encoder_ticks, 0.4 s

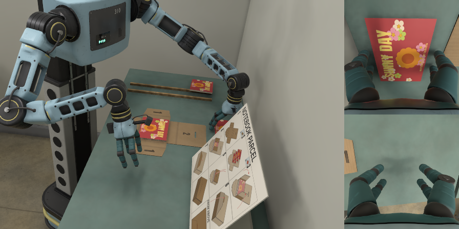R joints 4 42 -18 129 -148 96 -83, 419 -242 108, 32 -1 -95, 48 -86 16, 71, tips 19 -44 131, 19 43 131, -19 43 131, -19 -43 131. L joints 54 29 -62 59 -121 81 -127, 564 243 18, 0 0 -100, -89 -46 0, 112, tips 19 72 127, 19 -72 127, -19 -72 127, -19 73 127. Torso joints 710. Base. Camera 903 -905 801, -40 74 -54, 85 52 9
2088,2529,1839,3516,366,3139,1105,71,19,-44,131,19,43,131,-19,43,131,-19,-43,131,2664,2377,1338,2721,672,2968,599,112,19,72,127,19,-72,127,-19,-72,127,-19,73,127,710,0,0,2048

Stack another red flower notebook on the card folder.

2088,2529,1839,3516,367,3140,1105,71,19,-44,131,19,43,131,-19,43,131,-19,-43,131,2659,2367,1334,2700,669,2952,592,111,19,72,127,19,-72,127,-19,-72,127,-19,73,127,710,0,0,2048
